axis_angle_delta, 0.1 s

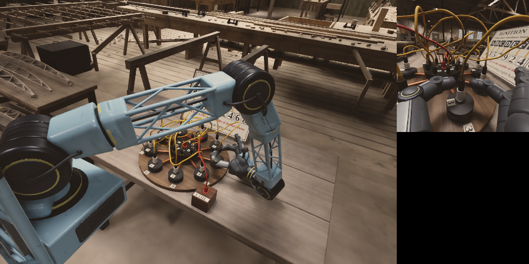R 673 -188 964, 35 94 0, 94 -35 1, 26, tips 0 -27 157, 30 115 165, 0 23 160, -30 114 165. Base. Camera -121 -454 1621, 75 35 -56, 46 -88 6

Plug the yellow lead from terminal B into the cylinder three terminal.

position: 0.0 -0.2 0.1; gripper: 2.3; thumb: 0.0 0.2 0.0; index: 0.0 0.8 -0.7; middle: 0.0 0.0 0.0; ring: 0.0 1.0 -0.7
base: 0.0 0.0 0.0
